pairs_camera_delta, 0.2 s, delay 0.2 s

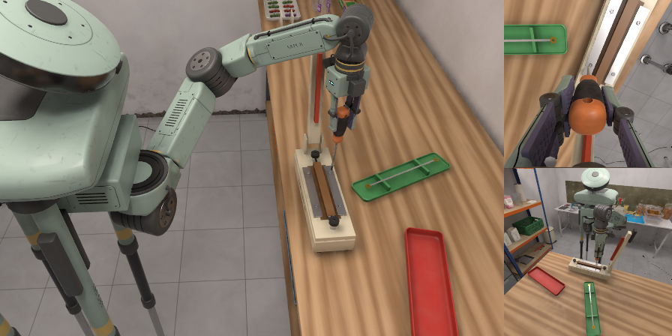R 217 -113 1072, 2 73 68, -90 30 -30, 31. Base. Camera 889, -1 -73 -68

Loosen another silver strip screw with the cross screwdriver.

position x=-6 y=+1 z=-2 rotation rx=+1.2 ry=+38.6 rz=+35.8 grip=-9 | base forward=+0 left=+0 turn_left=+0.0
